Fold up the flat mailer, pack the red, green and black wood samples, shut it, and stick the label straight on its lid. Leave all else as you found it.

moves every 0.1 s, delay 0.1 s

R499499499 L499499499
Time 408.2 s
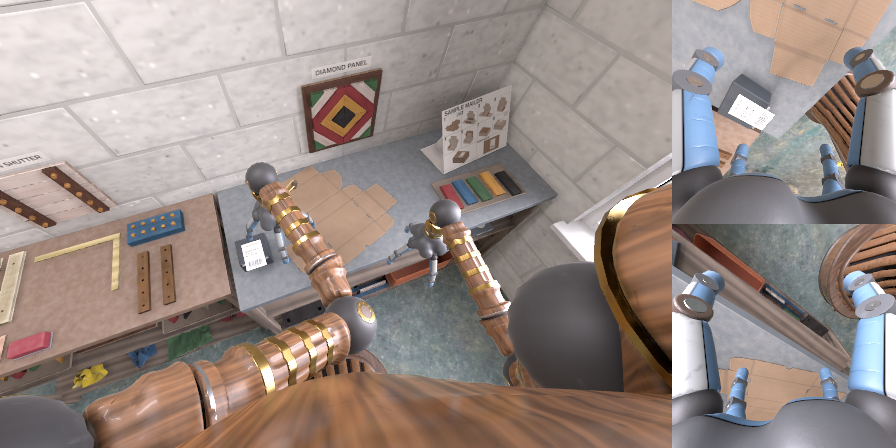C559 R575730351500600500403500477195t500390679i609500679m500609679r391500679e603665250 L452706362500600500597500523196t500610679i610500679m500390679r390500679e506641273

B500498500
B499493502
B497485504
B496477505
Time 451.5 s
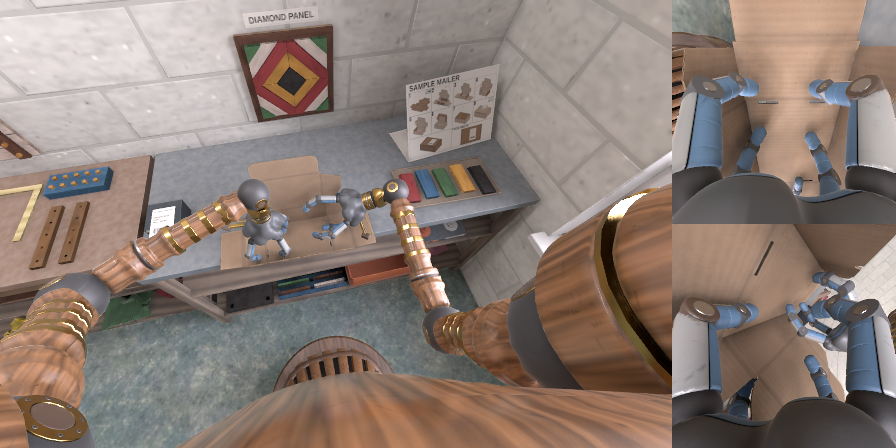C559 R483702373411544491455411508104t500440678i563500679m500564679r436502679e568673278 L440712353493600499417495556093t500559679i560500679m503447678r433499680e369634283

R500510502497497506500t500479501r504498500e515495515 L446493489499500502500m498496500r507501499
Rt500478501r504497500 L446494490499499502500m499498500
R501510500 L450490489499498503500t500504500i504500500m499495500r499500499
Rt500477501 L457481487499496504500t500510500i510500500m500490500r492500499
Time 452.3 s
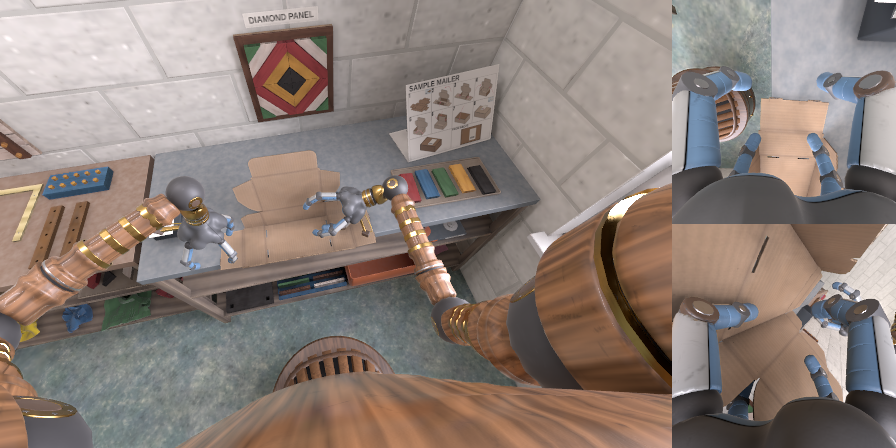C559 R484702375410543488456411513104t500439678i563500679m500564679r436501679e573672282 L399698343484599496413488548129t500575679i574500679m500426679r426500679e349622263

Rt500474501 L493486495498496503500t500517500i518500500m500482500r482500500e493485505
Rt500473501 Lt500518500i517500500m500482500r482500500e495488506
L501498500t500518500i517500500m500483500r483500500
Rt500472501 Lt500510500i513500500m500487500r487500500
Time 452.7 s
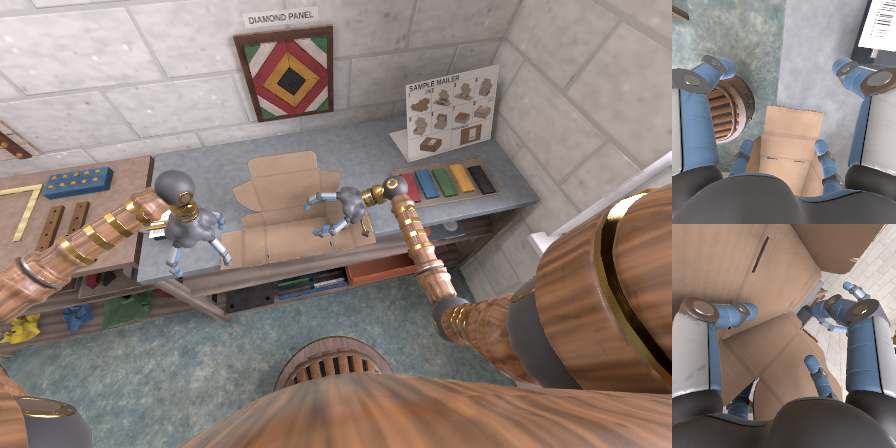C559 R484702375410543488456411512104t500439678i563500679m500564679r436500679e573672283 L395691340480598493411485543176t500598679i597500679m500403679r403500680e346617263

R500511499r506497499 Lt500505500
Rt500471501 L501500500i502500500m500498500r498500500
hold
L502500501
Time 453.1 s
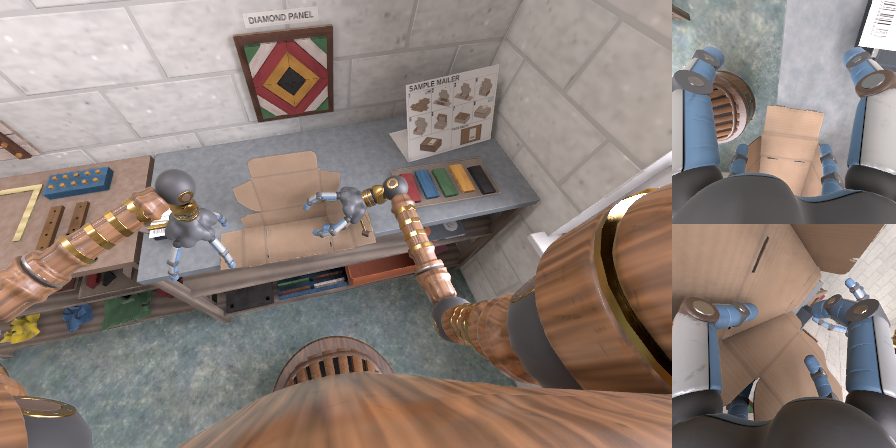C559 R484702374410542488456411512105t500439678i563500679m500564679r436500679e573672283 L395691340480598493411485543196t500610679i610500679m500390679r390500679e346617263

hold
hold
hold
Lt500502498i503500498m500497498r498500498
Rt500470501r506498500 Lt500511493i511500494m500489494r489500494
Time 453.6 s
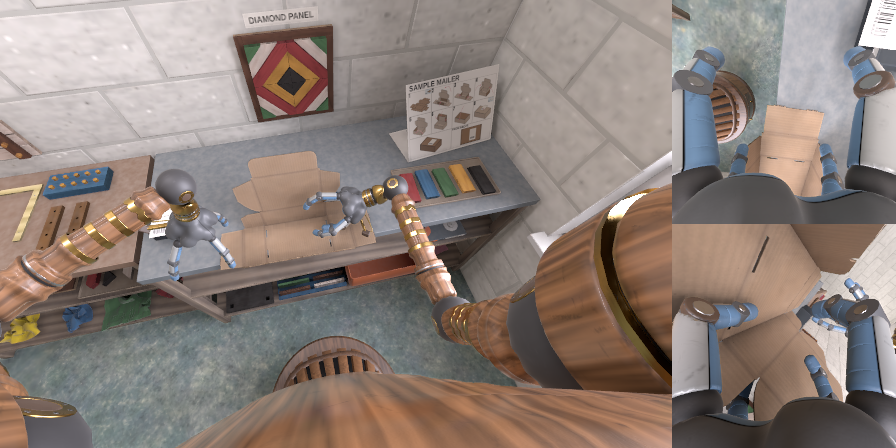C559 R484702374410542487456411512105t500439678i563500679m500564679r436499679e573672283 L395691340480598493411485543196t500610679i610500679m500390679r390500679e346617264

Lt500520486i521500488m500479488r479500488
Rr507498500 Lt500522483i524500485m500476485r476500485
Lt500517487i518500488m500482488r482500488
Lt500508493
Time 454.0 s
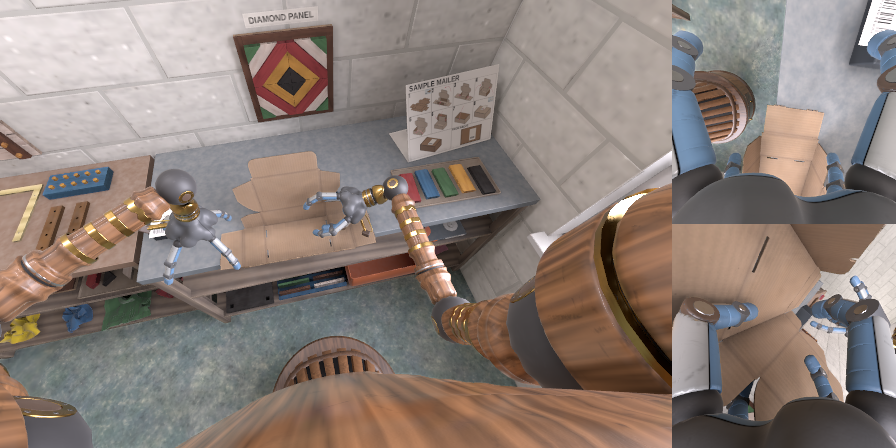C559 R484702374410542487456411512105t500439678i563500679m500564679r437500679e573672283 L395691340480598493411485543196t500633663i632500666m500368666r368500666e346617264

Rr506499499 Lt500502498
hold
Lt500495504i499500501m500501500r501500500
R500511498503498504500r505499498 L501501498t500493507i494500503m500506503r506500503
R500511497506498505500 L502503493t500494505r505500502
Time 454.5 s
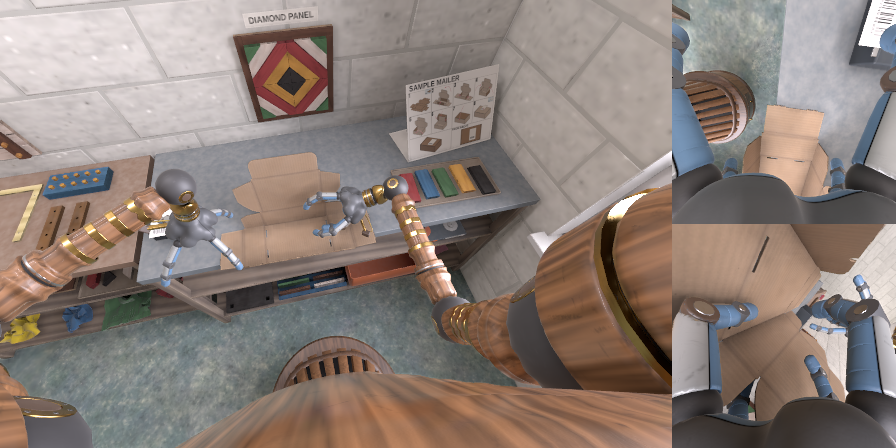C559 R484702374410542487457411512105t500439678i563500679m500564679r437500679e573672283 L395691340480598493411485543196t500636660i638500662m500362662r363500662e346617264

R500511496507498505500 L504513492i495500502m500506502r506500502
R500511496508498505500r505500499 L507526494t500497501i497500502m500504502r504500502
R500511496508498506500t500469500 L509529497500501500500t500501499i500500499m500501500r501500500
R501511497507498506500r505502499 L508524501t500499500i496500502m500504502r504500502
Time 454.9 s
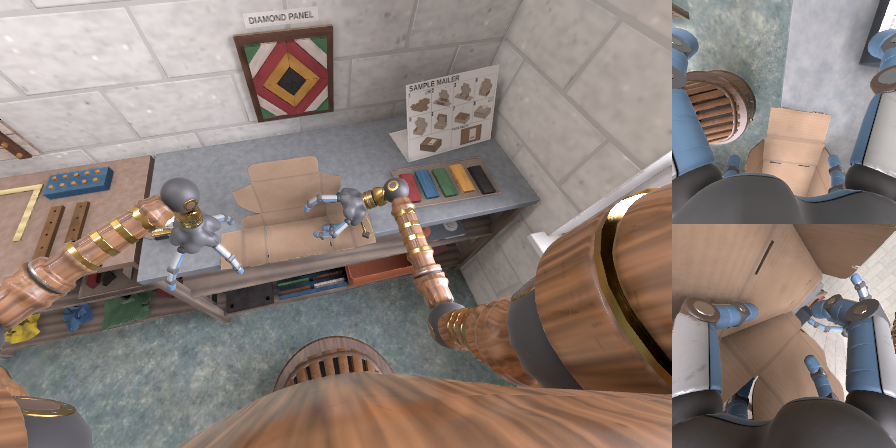C559 R484702374410543490456410506104t500439678i563500679m500564679r436498679e570673279 L397695338480598493411485543196t500630665i631500665m500370665r370500665e347620262

R500511498505498506500 L506515501t500501500i499500500m500499500r499500500
Rr505503500 Lm500499500r499500500
Rr505504500
hold
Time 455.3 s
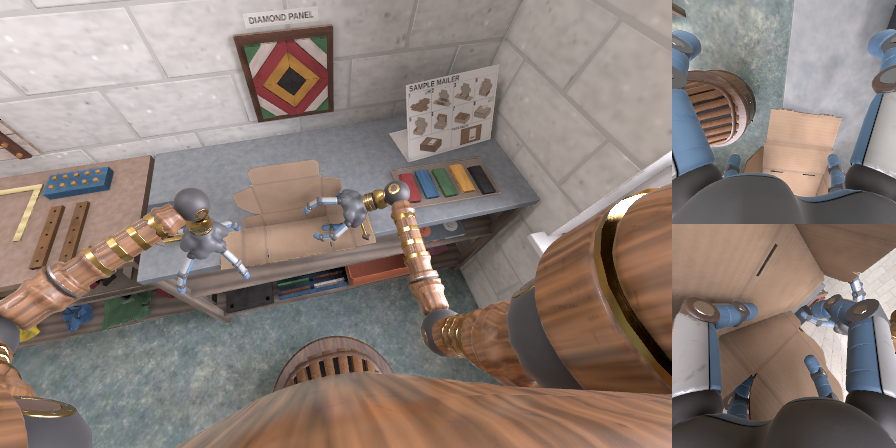C559 R484701373410543492457410501105t500439678i563500679m500564679r436498679e566674276 L399705337480598493411485544196t500630665i629500666m500370666r370500666e349623262

Rr506504499
R500511499503498506500 L500500504
R500511499504498506500 L499500509500499500500
R500512499504498506500t500470499 L499500512
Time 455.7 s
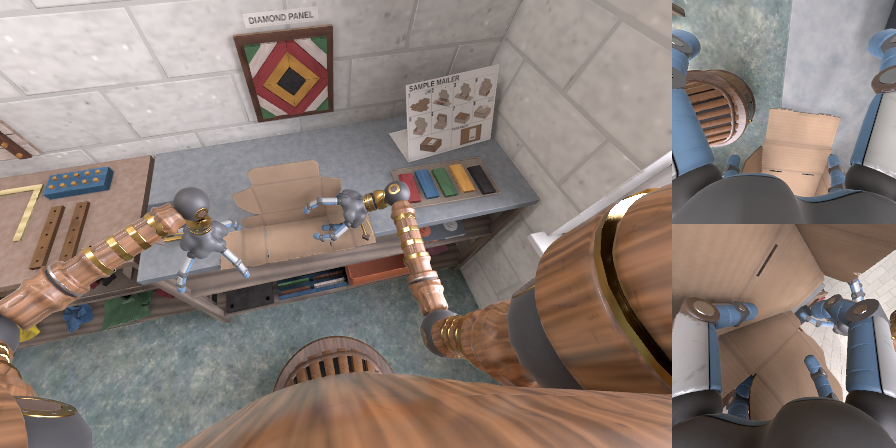C559 R484701372410543493457410500105t500439678i563500679m500564679r436500679e566674275 L399704339480598493411485544196t500630665i629500666m500370666r370500666e349622263

R501511499504498506500 L499500514500499500500
R501511499 L498500515
L499500515500501501500
L503500515501506501500m499501500
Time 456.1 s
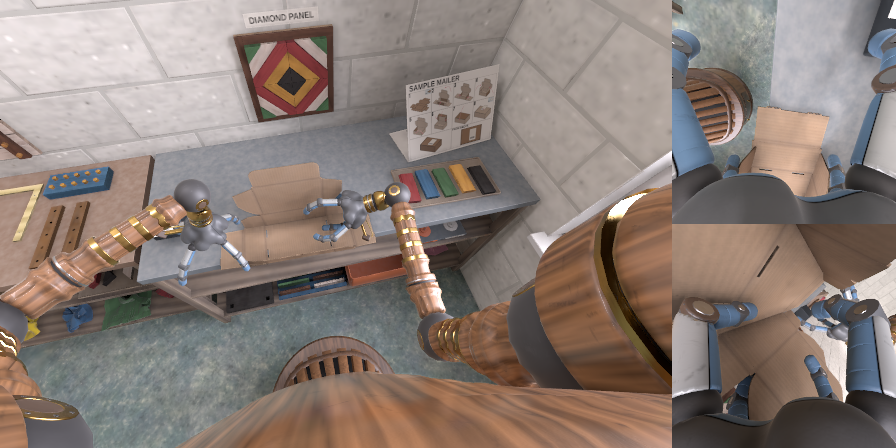C559 R484701372410543494457410497105t500438678i563500679m500564679r436500679e564674274 L398705345480598493411485543196t500630665i629500666m501369665r370500666e350622267

R501512500502498506500 L507500514501512501500t500498501i499500501r501500501
L510499511500512500500t500495503i496500503m499505503r505500503
L510499507500507500500t500496502i494500503m499506503r506500503
L509499503501503499500t500489506i482500508m499517508r518500508
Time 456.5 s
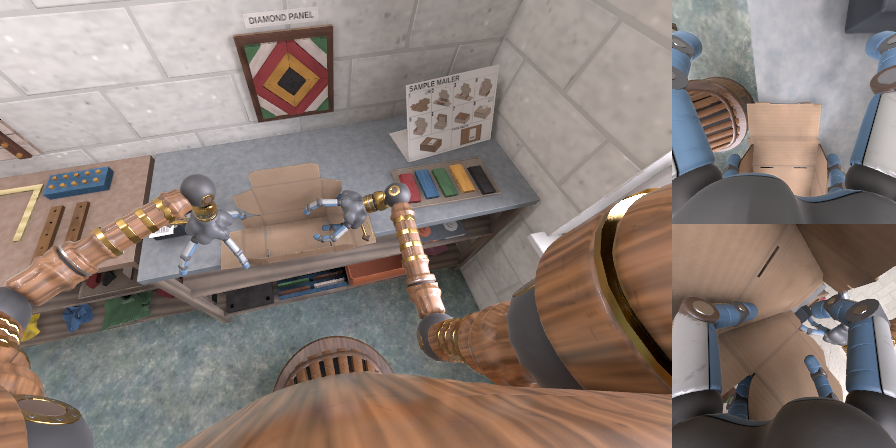C559 R484701372410543494457410497105t500438678i563500679m500564679r437500679e563674273 L400704350480598496419486556196t500627667i627500667m501372667r373500667e351620272

L507499501t500481508i469500511m499530511r530500511
Rr505502500 L506499501501499499500t500480508i469500510m499531510r531500510
L506499501t500468511i456500510m499546511r545500510
Rr504502500 L505498501500500499500t500503503i512500500m499490501r489500500
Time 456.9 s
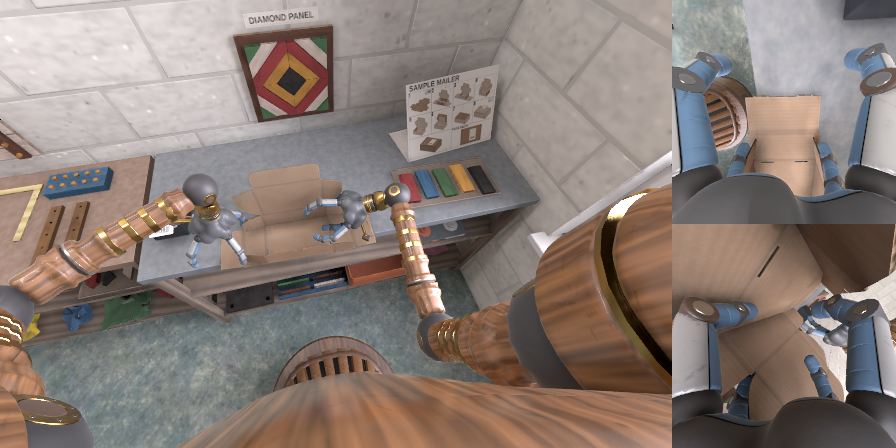C559 R484701372410543494457410497105t500438678i563500679m500564679r437500679e563674273 L403704351481598497419486557191t500609675i599500678m501398677r399500677e352620273

L505498501500500499500t500518496i519500498m499481499r481499498
Rt500471499 L506499501t500519494m499479496r479499496
L507500501500500499500t500501500i505500498m499496498r496499498
Rr503501499 L507500502t500489503i497500500m499503500r504499500
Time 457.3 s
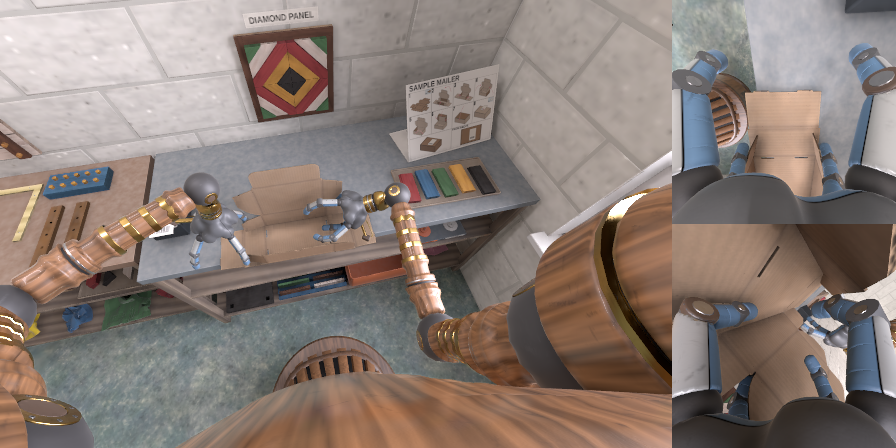C559 R484701372410543494457410497105t500438678i563500679m500564679r437501679e563675273 L405703351483598497419487557196t500615676i606500679m501392679r393501679e352620274

L507501502501500499500t500488503i495500500m499504500r505499500
Rr503500499 L508502501501500499500t500490501i496500500m499504500r504499500
L507502501500500499500t500495500i495500500m499504500r505499500
Rr502500500 L508501502500500499500t500492500m499508500
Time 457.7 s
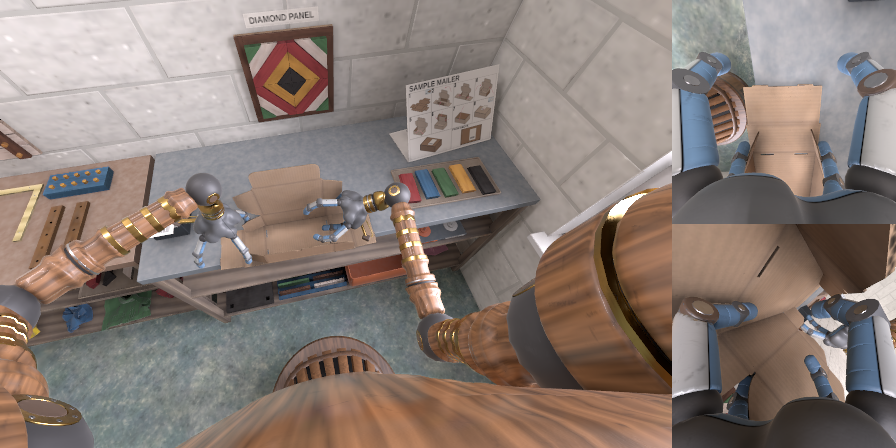C559 R484701372410543494457410497105t500438678i563500679m500564679r437501678e563674273 L408704351485599498419489557183t500601679i601500679m501398680r399501679e353621274

L508501502500500499500t500493499i495500499m499504499r504499499
L508502501500500499500t500492499i491500499m498507499r508499499
Rr503500500 L508502501500500499500t500494500i495500500r504498500
L509501502500500499500t500494500i494500500m498508500r504498500
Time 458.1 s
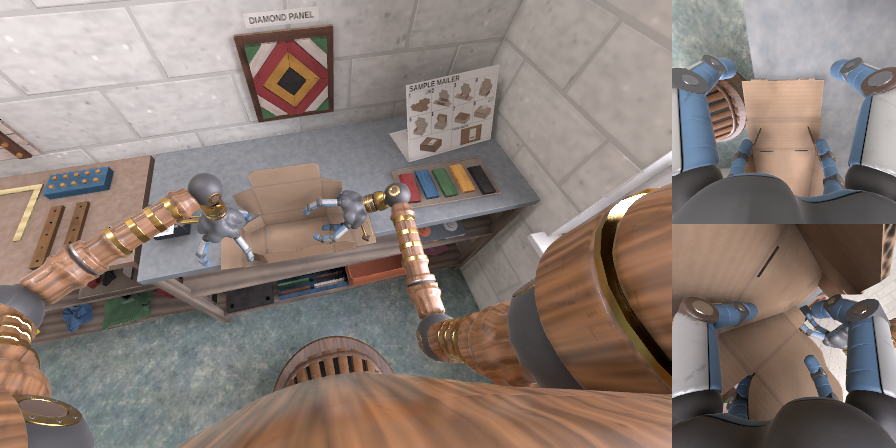C559 R484701372410543494457410497106t500438678i563500679m500564679r436501679e563674273 L410705352487599498418490557165t500591679i592500679m502407679r408502679e354623274

L510501502t500494500i493500500r505498500
L510501502500500499500t500494500i489500500m498509500r510498499
L510501502t500494500i494500500m498505500r509498500
Rr503499500 L510501502500500499500t500494500i494500500m498508500r504498500
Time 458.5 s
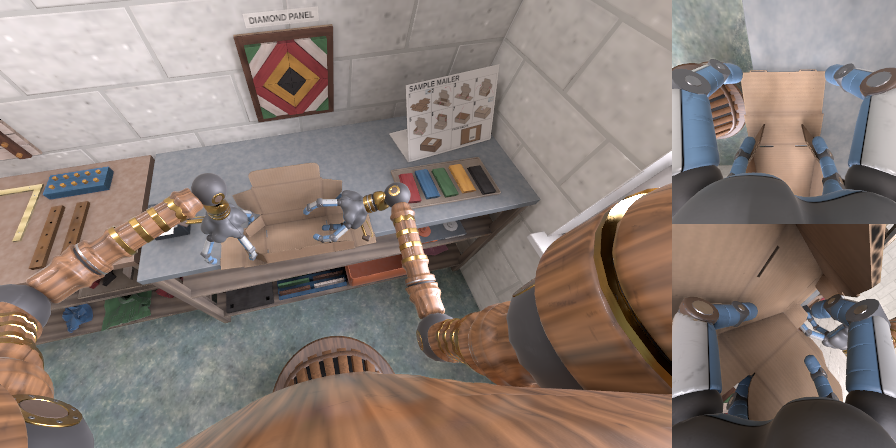C559 R484701372410543494457410497106t500438678i563500679m500564679r436500679e563674273 L413705352489599498418492557147t500584679i583500679m502417679r418502679e355624275

L511502503t500494500i494500500r505498500
L512502503500500499500t500494500m498504499r504498499
L513501503500500499500t500493500i494500500m498505499r505498499
Rt500472500 L514501502500500499500t500493500i490500500m498505500r505498500
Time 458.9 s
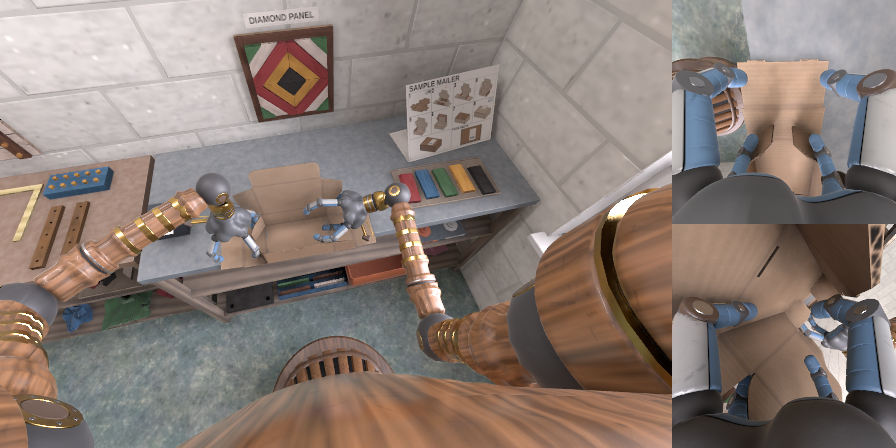C559 R484701372410543494457410497106t500438678i563500679m500564679r436500679e563675273 L417706353491600499418493557131t500576679i577500679m502425679r427502679e357625276

L514502502i494500500m498505500r505498500
Rr504500499 L513502502500500500500t500496500i495500500m498505500r505498500
L510502502500500500500t500495500i495500500m498505500
L511503502500500500500t500495500i495500500
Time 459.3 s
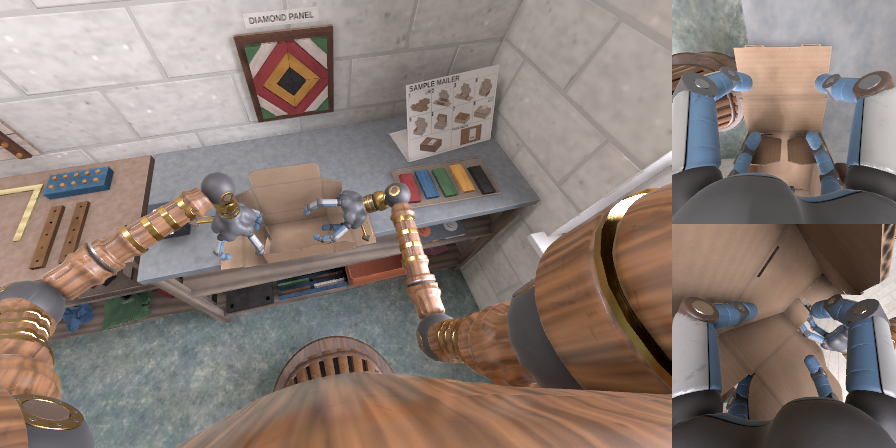C559 R484701372410543494457410497106t500438678i563500679m500564679r436500679e563675273 L422706354493600499418495557116t500569679i569500679m502433678r435502679e359626277

L515503503500500499500t500496500i493500500m498506500r505498500
Rr504499500 L519502503t500499500i498500500m498499500r498498500
L520501504
Rr505499500 L518501504m499496500r493498500
